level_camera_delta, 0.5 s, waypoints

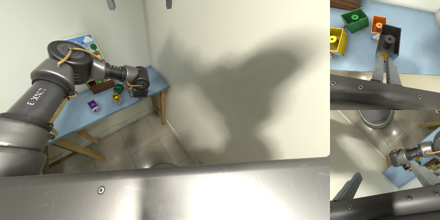R -52 66 318, 0 100 0, -100 0 -6, 110. L -190 556 521, -30 71 64, 90 0 43, 8. Base. Camera 636, 0 84 55, 100 0 0

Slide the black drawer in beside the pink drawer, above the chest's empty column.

R499500500 L318417472500489500497 B500500500
